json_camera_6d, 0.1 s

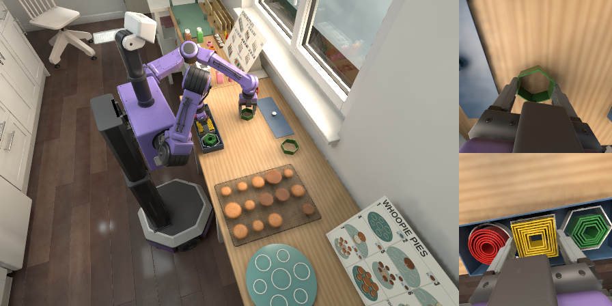R -136 -155 1417, 17 55 82, 31 76 -57, 85. L 101 -235 1486, 0 60 80, -100 5 -4, 69. Base. Camera 1928, 0 -60 -80
{"right": {"position": [-0.136, -0.155, 1.417], "rotation": [0.934, -0.354, 0.045, 0.315, 0.759, -0.570], "gripper": 0.085}, "left": {"position": [0.101, -0.235, 1.486], "rotation": [0.064, 0.796, -0.602, -0.998, 0.051, -0.039], "gripper": 0.069}, "base": [0.000, 0.000, 0.000]}

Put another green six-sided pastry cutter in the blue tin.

{"right": {"position": [-0.131, -0.170, 1.396], "rotation": [0.934, -0.354, 0.044, 0.314, 0.759, -0.570], "gripper": 0.085}, "left": {"position": [0.101, -0.235, 1.486], "rotation": [0.062, 0.795, -0.603, -0.998, 0.049, -0.038], "gripper": 0.056}, "base": [0.000, 0.000, 0.000]}
